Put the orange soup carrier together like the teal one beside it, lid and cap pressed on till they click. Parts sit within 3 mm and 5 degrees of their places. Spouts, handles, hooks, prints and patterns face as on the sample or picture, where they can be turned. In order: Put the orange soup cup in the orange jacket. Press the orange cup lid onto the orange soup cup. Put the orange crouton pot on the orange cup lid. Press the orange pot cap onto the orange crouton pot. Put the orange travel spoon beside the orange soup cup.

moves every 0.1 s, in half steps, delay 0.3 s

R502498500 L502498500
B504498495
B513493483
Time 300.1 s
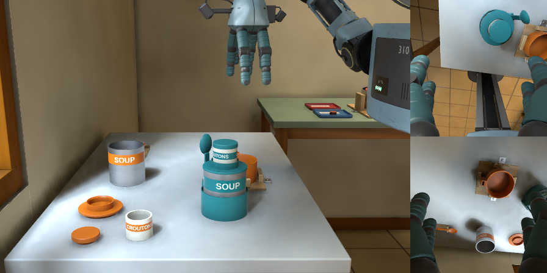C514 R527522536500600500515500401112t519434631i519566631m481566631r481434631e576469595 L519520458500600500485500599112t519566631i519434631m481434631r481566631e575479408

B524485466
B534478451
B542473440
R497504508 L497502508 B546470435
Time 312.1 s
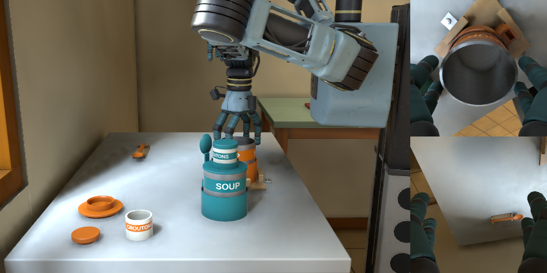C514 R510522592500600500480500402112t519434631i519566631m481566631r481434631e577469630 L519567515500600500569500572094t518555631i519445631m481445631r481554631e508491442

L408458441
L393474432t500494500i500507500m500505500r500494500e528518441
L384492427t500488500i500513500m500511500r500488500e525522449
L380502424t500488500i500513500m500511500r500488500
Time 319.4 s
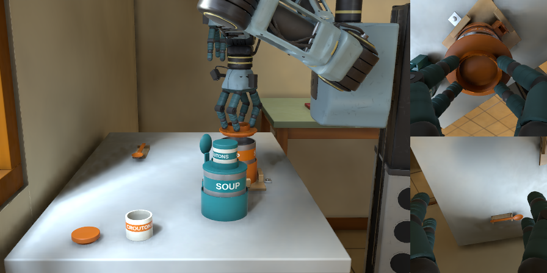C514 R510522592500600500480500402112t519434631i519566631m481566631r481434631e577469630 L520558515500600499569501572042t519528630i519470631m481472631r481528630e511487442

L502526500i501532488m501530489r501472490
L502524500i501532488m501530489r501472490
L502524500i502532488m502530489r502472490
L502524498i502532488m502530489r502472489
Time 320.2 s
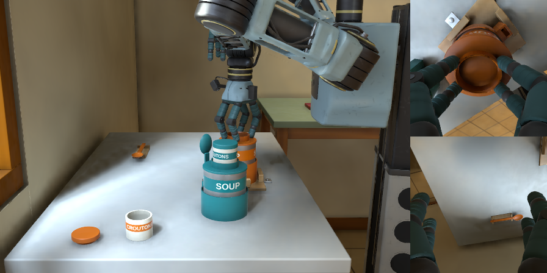C514 R511521592500600500480500402112t519434631i519566631m481566631r481434631e576469630 L520564516499600500569501572042t519528630i519470630m481471630r481527630e509489443

L500516498
L500504498
L500494498
L502484498
L502482498
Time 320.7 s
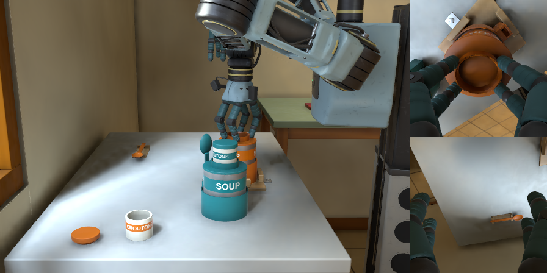C514 R511522592500600500480500402112t519434631i519566631m481566631r481434631e576469630 L520564516499600500569501572042t519528630i519470630m481472630r481527630e509489443

hold
hold
hold
L502496500
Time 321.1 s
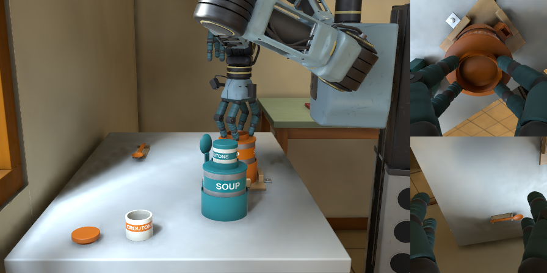C514 R510522592500600500480500402112t519434631i519566631m481566631r481434631e577469630 L519562515500600499569501572042t519528630i519470630m481472630r481527630e509489442

hold
hold
L502506500
L502512498e500500502
L502514498
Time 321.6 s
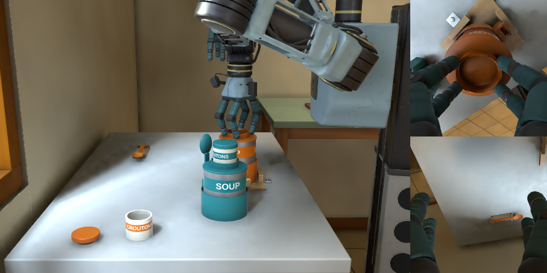C514 R510522592500600500480500402112t519434631i519566631m481566631r481434631e577469630 L520562516500600499569501572042t519528630i519470630m481472630r481527630e510489442

L502510498
hold
L502502500t500485496i500524493m500523493r500478493
Lt500495499i500508498m500508498r500492498
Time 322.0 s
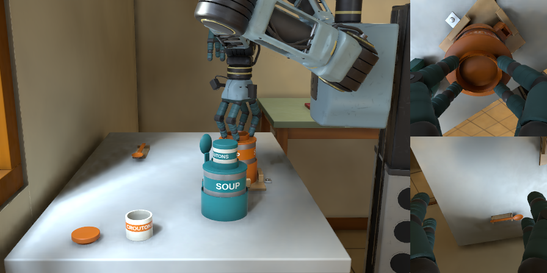C514 R510522592500600500480500402112t519434631i519566631m481566631r481434631e577469630 L520564515500600500569500572042t519528630i519470630m481472630r481527630e509489443

Lt500501500i500499500m500499500r500501500
Lt500503500i500497500m500497500r500503500
Lt500505500i500495500m500495500r500504500
Lt499508501i500492501m500492501r500508501
Lt499508501i500494501r500509501
Lt499504501i500497501
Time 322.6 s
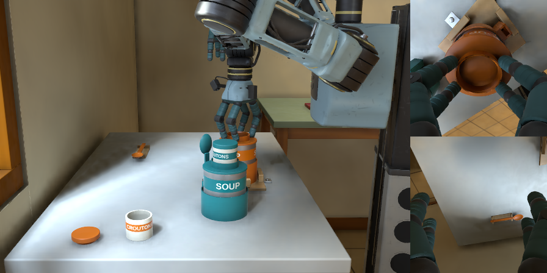C514 R510522592500600500480500402112t519434631i519566631m481566631r481434631e577469630 L520564516500600499569501572048t520531630i519467630m481468630r481531630e509489443

Lm500498500r500503500
hold
Lr500499500
hold
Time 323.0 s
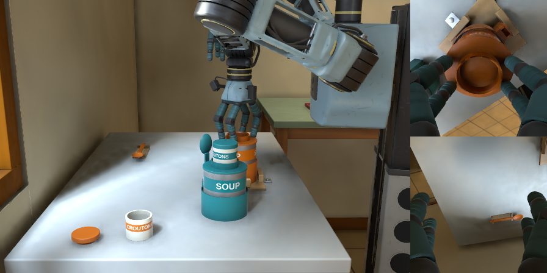C514 R510522592500600500480500402112t519434631i519566631m481566631r481434631e577469630 L520564516500600499569501572060t518538631i519462631m481462631r481538631e509489443

hold
L502474498
L499446494
L490418481500496500500
L478402464500492500500
L459404436500490500500
L443416411500488500500m500501500e555508408
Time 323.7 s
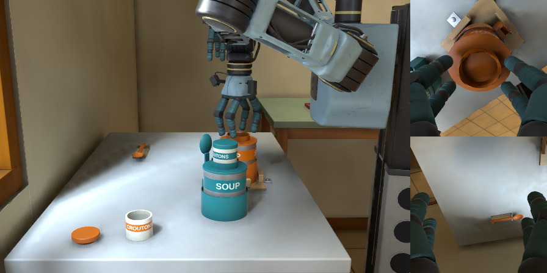C514 R510522592500600500480500402112t519434631i519566631m481566631r481434631e577469630 L519558515500600500569501572060t518538631i519462631m481462631r481538631e511487441

L431436392500486500500t500494499i500509499m500510499r500491499e558524402
L424454381500486500500t500497500i500503500m500503500r500497500e561536405
L419474376500484500500t500491499i500513498m500513498r500487498e558546416
L417488374498484500500t500501500i500498500m500498500r500501500
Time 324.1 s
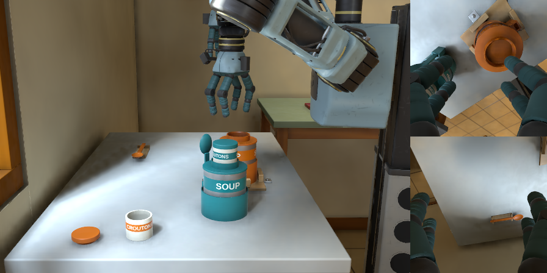C514 R510522592500600500480500402112t519434631i519566631m481566631r481434631e577469630 L511544503500600501565500576058t518537631i519463631m481463631r481537631e519488427

L417502372498484500500
L417512372498484500500
L417526372498484500500m500497501
L419536374498484500500i500499500
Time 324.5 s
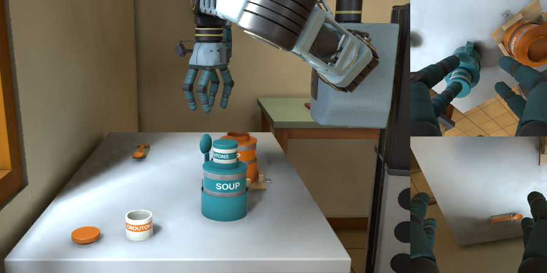C514 R510522592500600500480500402112t519434631i519566631m481566631r481434631e577469630 L498541484500600501558499581050t518533631i519468631m481468630r481532630e528496414

L421550377496486500500
L424560383496486502500
L428576389496486502500
L433590396498486502500
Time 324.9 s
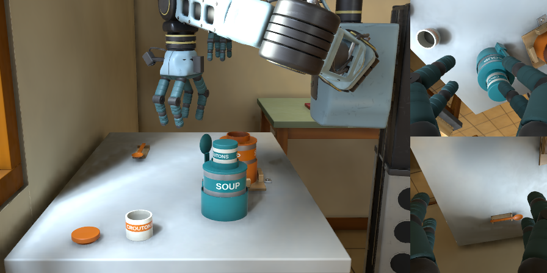C514 R510522592500600500480500402112t519434631i519566631m481566631r481434631e577469630 L485545465501600502551498586054t518535631i519465631m481465631r481534631e534504408

L443608409498488502500
L452620426498490502500e502518498
L468618447498492502500
L480606466498494502500
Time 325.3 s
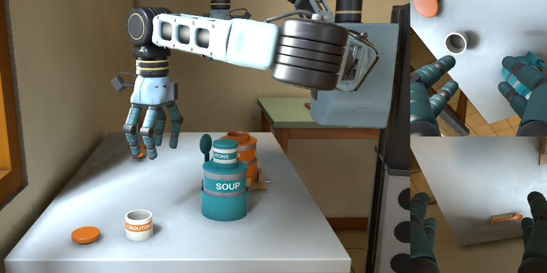C514 R510522592500600500480500402112t519434631i519566631m481566631r481434631e577469630 L473558449501600502545498590054t518535631i519465631m481465631r481534631e537509405

L492574481
L497542492498498502500
hold
hold
